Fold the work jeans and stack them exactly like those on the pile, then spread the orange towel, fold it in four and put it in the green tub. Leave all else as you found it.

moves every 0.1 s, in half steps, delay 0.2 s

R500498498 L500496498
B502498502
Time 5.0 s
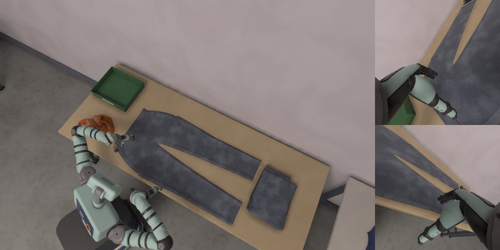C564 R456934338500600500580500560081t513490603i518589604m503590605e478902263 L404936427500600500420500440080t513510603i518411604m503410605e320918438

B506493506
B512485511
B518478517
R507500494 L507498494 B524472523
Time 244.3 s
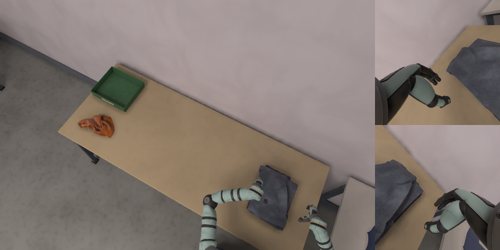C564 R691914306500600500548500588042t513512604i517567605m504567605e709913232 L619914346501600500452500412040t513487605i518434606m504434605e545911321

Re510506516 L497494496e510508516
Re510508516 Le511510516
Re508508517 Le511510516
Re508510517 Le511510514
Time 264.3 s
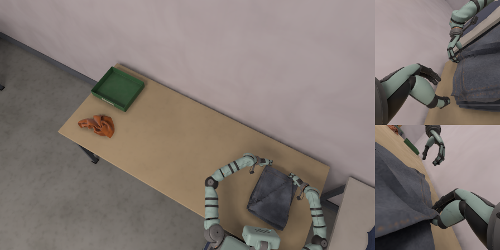C564 R694962371483592534459462583031t513518605i518561606m503562606e714942265 L649946391537593504408537490040t512488604i518435605m504434605e549931353

Rt500495499i500501500
hold
Rt500497500
hold
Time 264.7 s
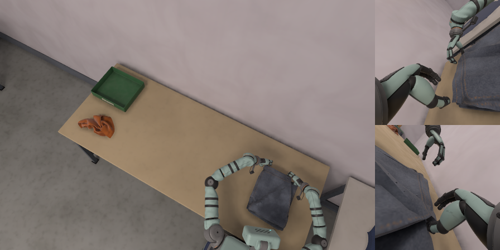C564 R694962371483592534459462583044t513510604i518567605m504567605e714942265 L649946391537593504408537490040t512488604i518435605m504434605e549931353

Rt500499500
Rt500499500
hold
Rt500500501
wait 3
R504496499t499500500
R510496500
R518494500
R522490499
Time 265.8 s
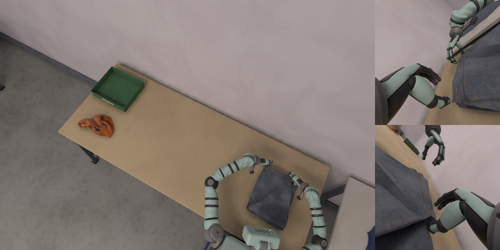C564 R695962372483592534459462583043t513512605i518567605m504567605e714942266 L649946391537593504408537490040t512488604i518435605m504434605e549931353

R524486497
R525484493t500501500
R524478487
R523474485
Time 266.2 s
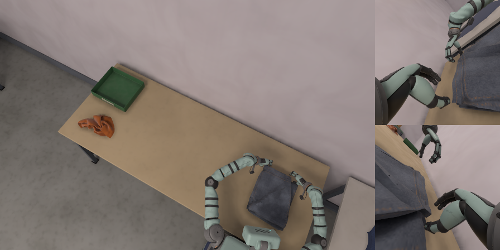C564 R700960372483592534459462583043t512511605i518567605m504567605e714942266 L649946391537593504408537490040t512488604i518435605m504434605e549931353

R519472484
R517470482e502482498
R513470483e502480498
R509468484
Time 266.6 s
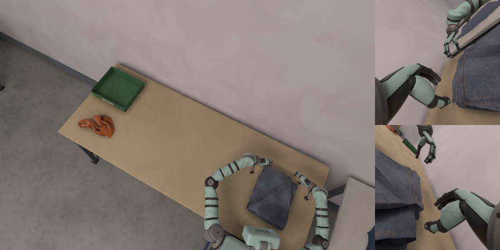C564 R705956369483592534459462583042t512512605i518567605m504567605e715939264 L649946391537593504408537490040t512488604i518435605m504434605e549930353

R505468485
R503468485
R501468485
R500470488
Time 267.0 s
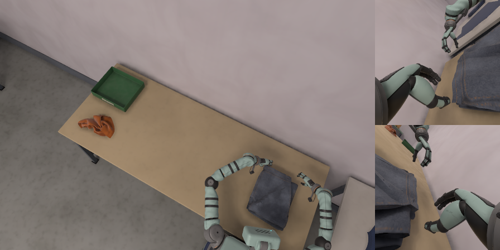C564 R707949366483592534459462583042t512512605i518567605m504567605e717935262 L649946391537593504408537490040t512488604i518435605m504434605e549930353

R498478490
R496484493
hold
R497494496
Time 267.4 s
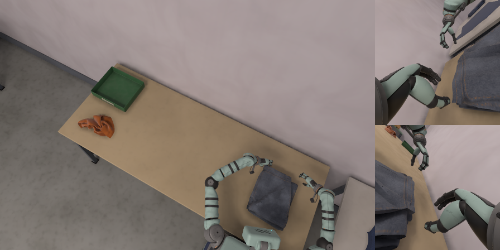C564 R708944364483592534459462583042t512512605i518567605m504567605e717933261 L649945391537593504408537490040t512488604i518435605m504434605e549930353

hold
hold
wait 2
R495492495498504500500t500497500i500503500m500503500 L491494498498496500500t501504500i500495500m500495500
R493486493498510500500 L483488497498490500500
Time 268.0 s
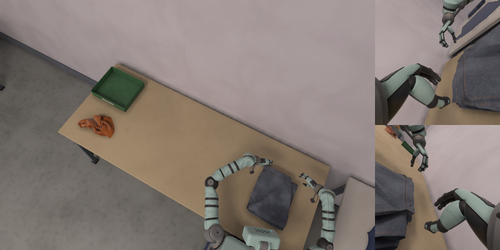C564 R707944364483592534459462583042t512512605i518567605m504567605e717933261 L649946391537593504408537490040t512488604i518435605m504434605e549930353

R488480490498518498500i500502500 L473482495498486502500
R483476487496524499500 L464480495499480504500t500502500
R480472484494528499500 L458476496497476505500
R478472482492532500500 L454474497497474505500
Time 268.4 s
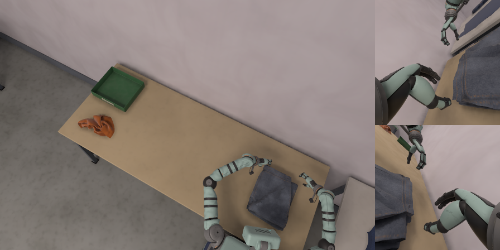C564 R706941363487593534468464588047t512510605i518570605m504569605e719929257 L645943391535594506408535481048t513491604i518430605m504430605e543927352

R476474482492532502500 L454474497497472507500
R474476483492532502500 L454476495495472507500e471464488
R474478483492532500500 L456478495495472507500
R474478483492532500500e488462502 L456478495497472507500
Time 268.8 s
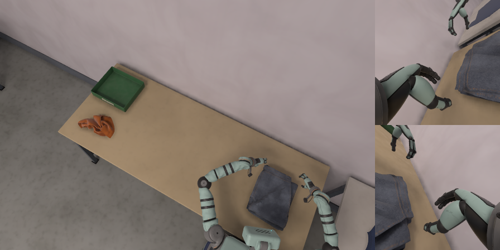C564 R701936359495595531490469595047t512509605i518570605m504569605e720920254 L635939391529595511413531462049t513492604i518430605m504429605e534919349

R474480481494534499500e485460507 L456480493497472507500
R473484479494534499500 L457482490497472507500
R473488479492534500500 L461486490497472507500
R474490481492534502500 L461490490495472507500
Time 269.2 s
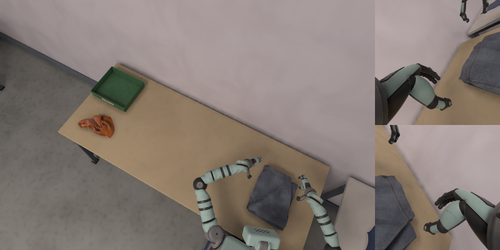C564 R696932355503597526515474595047t512509605i518570605m504569605e717912254 L625935390522596514422526443049t513492604i518430605m504429605e527913346

R472492481492532502500 L461492488495472505500
R470494482492532502500 L462494485495472505500
R469496480495534503500 L464494485495472505500
R469498480495534505500 L464496485493472506500
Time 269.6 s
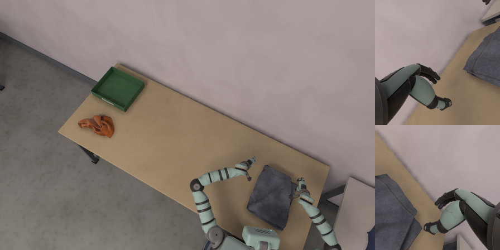C564 R690931351507598519539479590047t512509605i518570605m504569605e713905257 L616934388515598515436521426049t513492604i518430605m504429605e523910343

R468500482495532505500 L464496485493474504500
R466500483495532505500 L465496487493474504500
R464502483495532505500 L465498487493472504500
R462504483495534505500 L464498485493472504500
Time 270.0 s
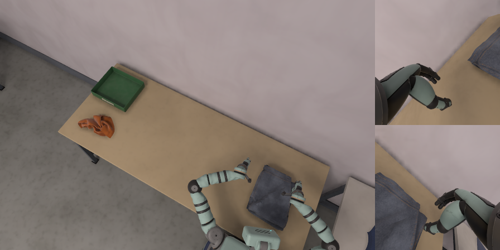C564 R683932347508599513561484578047t512509605i518570605m504569605e706898261 L608933385510599513452516414049t513492604i518430605m504429605e520907341

R460506486495534507500 L466496483493474504500
R458508486495532507500 L466496483493474504500
R458510484495532505500 L468498482493474504500
R458512484495534505500 L468498482493472504500
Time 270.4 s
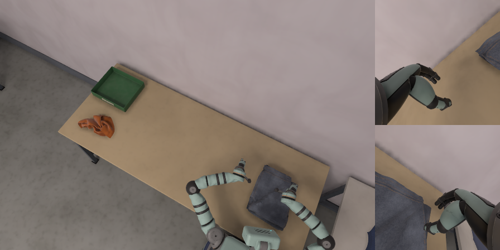C564 R675933344506599508579490560047t512509605i518570605m504569605e697892266 L600934382506599509471510405049t513492604i518430605m504429605e518905339

R458514486495534507500 L468498482493472504500
R458514484495532505500 L470498482493474504500
R460514486495528505500 L474500483495476503500
R465514489497524505500 L476500482495480503500
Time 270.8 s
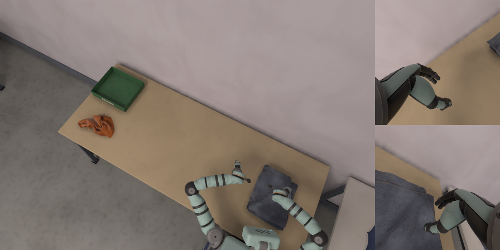C564 R665937341503600503592496538047t512509605i518570605m504569605e685886271 L592934378502600504492504400049t513492604i518430605m504429605e516903337

R473512489497520505500 L483498485495484503500
R482506491498514502500 L490498490496488503500
R491502496 L496496493
R499498496
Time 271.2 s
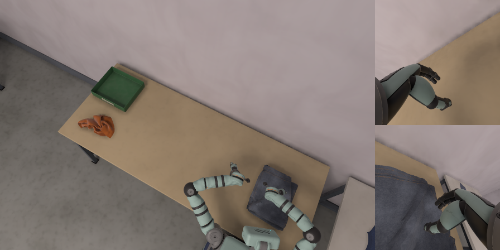C564 R658940339500600500598500521047t512509605i518570605m504569605e677884273 L587935375501600500506500400049t513492604i518430605m504429605e515902336

hold
hold
hold
hold
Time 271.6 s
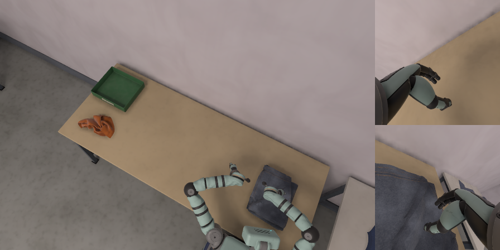C564 R657941339500600500598499520047t512509605i518570605m504569605e677884273 L587935375500600500508500400049t513492604i518430605m504429605e516902336

hold
R501498496 L503498495
hold
L502496498
R502496498
hold
B500501500
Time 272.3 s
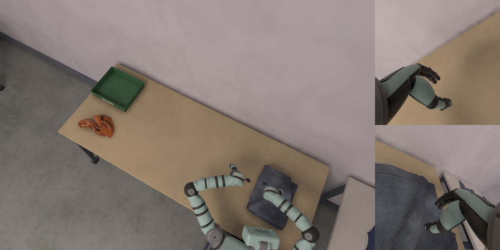C564 R657941339500600500598500520047t512509605i518570605m504569605e677884273 L587935375500600500508500400049t513492604i518430605m504429605e516902336

B499505499
B497511498
B496517497
B495523496
B493528495
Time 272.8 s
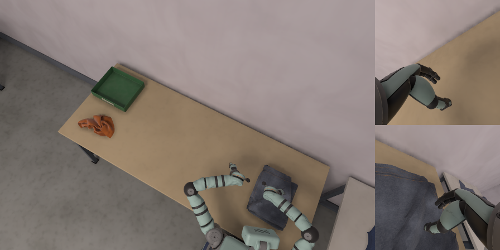C564 R655941339500600500598500520047t512509605i518570605m504569605e672884274 L585935376500600500507500400049t513492604i518430605m504429605e512902337

R498498498 L498498498 B491533493
B490538492
B490543492
B489548492
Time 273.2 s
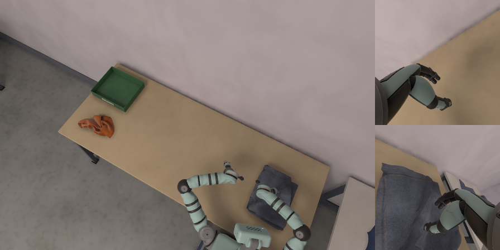C564 R644941342500600500598500518047t512509605i518570605m504569605e659884276 L574935379500600500505500400049t513492604i518430605m504429605e500902343

R498498500498500500500 B487552491
B486555490
B486558489
B485562488
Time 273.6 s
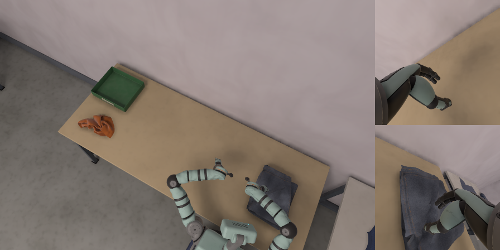C564 R625941346500600499599500515047t512509605i518570605m504569605e638884280 L557935386500600500503500400049t513492604i518430605m504429605e481902351

B485565488
B484566488
B484568487
B483569487
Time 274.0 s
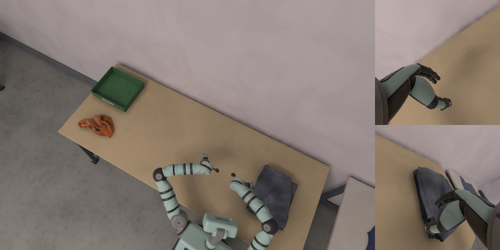C564 R602941352500600499599500511047t512509605i518570605m504569605e612884286 L535935394500600500499500400049t513492604i518430605m504429605e458902363

B483570487
B483570487
B484570487
B484569487
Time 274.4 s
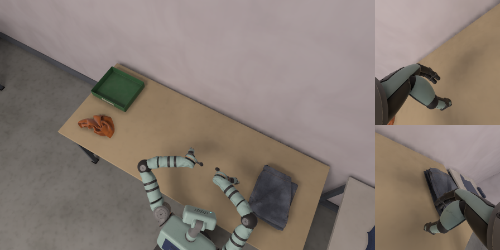C564 R577941360500600499600500507047t512509605i518570605m504569605e584884293 L512935405500600500495500400049t513492604i518430605m504429605e433902377

B484567487
B484566488
B484564488
B485561488
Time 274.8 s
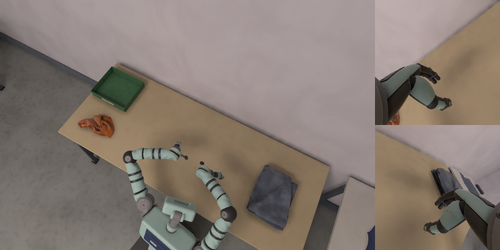C564 R552941369500600499600500503047t512509605i518570605m504569605e557884302 L489935416500600500491500400049t513492604i518430605m504429605e409902391

B486558489
B487554490
B488551491
B489547491
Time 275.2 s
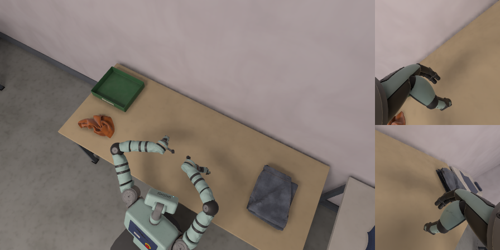C564 R531941377500600499600500500047t512509605i518570605m504569605e534884310 L469935427500600500487500401049t513492604i518430605m504429605e390902404

B490542492
B491537493
B492532494
B493526495
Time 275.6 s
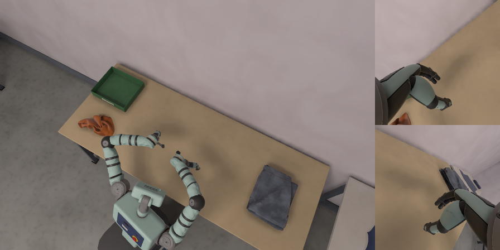C564 R515941384500600499600500497047t512509605i518570605m504569605e518884316 L455935435500600500485500401049t513492604i518430605m504429605e376902414

B495521496
B496515497
B497509498
B499504499
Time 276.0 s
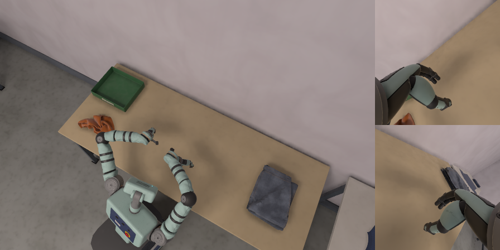C564 R507941388500600499600500496047t512509605i518570605m504569605e509884320 L447935440500600500483500401049t513492604i518430605m504429605e368902420

B499504500
B498507499
B496512497
B493518497
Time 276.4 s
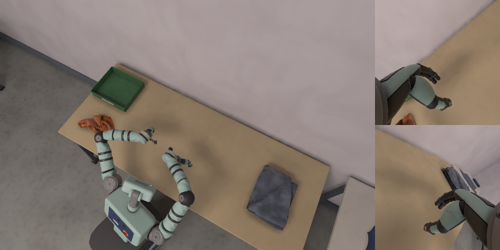C564 R505941388500600499600500495047t512509605i518570605m504569605e507884321 L446935441500600500483500401049t513492604i518430605m504429605e366902421

B491524496
B490530494
B488535493
B486539493
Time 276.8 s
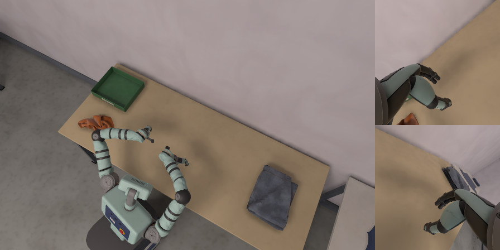C564 R497941391500600500600500494047t512509605i518570605m504569605e497884324 L438935444500600500482500402049t513492604i518430605m504429605e358902426

B485543492
B484548491
B482552490
B481556490
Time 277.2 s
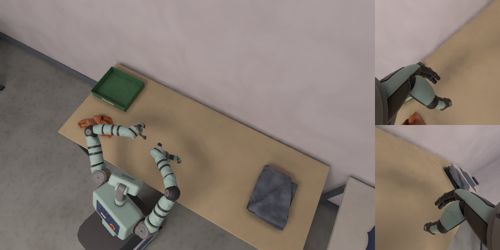C564 R482941397500600499600500492047t512509605i518570605m504569605e480884330 L425935451500600500480500402049t513492604i518430605m504429605e343902435

B480558490
B479561489
B478564488
B478566487
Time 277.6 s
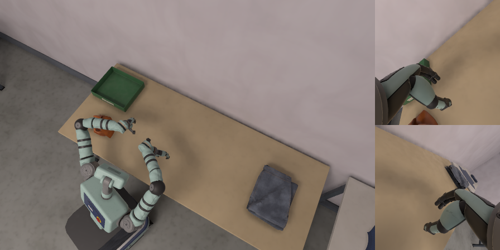C564 R461941405500600499599500489047t512509605i518570605m504569605e456884338 L405935461500600500476500403049t513492604i518430605m504429605e323902448

B477567487
B477567488
B477568488
B477568487
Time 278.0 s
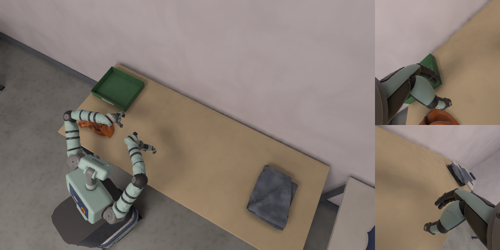C564 R437941416500600499599500485047t512509605i518570605m504569605e429884349 L384935474500600500473500404049t513492604i518430605m504429605e300902464

B477568487
B477567488
B477565488
B478563488
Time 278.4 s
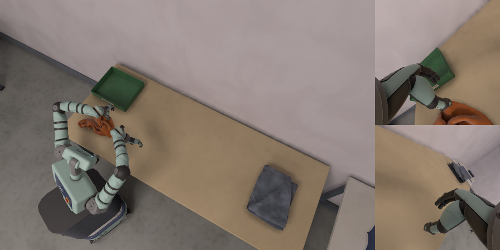C564 R413941428500600499598500481047t512509605i518570605m504569605e402884362 L362935488500600500469500405049t513492604i518430605m504429605e278902482

B479561489
B480558489
B481555490
B483551491
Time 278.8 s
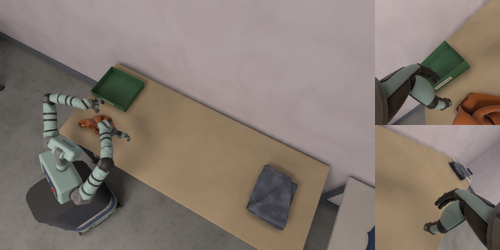C564 R391941440500600499597500477047t512509605i518570605m504569605e379884373 L342935502500600500465500406049t513492604i518430605m504429605e259902498

B484547491
B485543492
B486539493
B488534493
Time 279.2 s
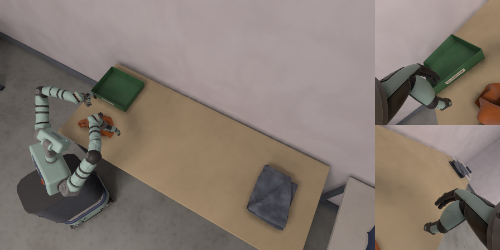C564 R374941450500600499597500475047t512509605i518570605m504569605e360884383 L327935513500600500463500407049t513492604i518430605m504429605e244902511

B490528494
B492523496
B494518497
B496512497
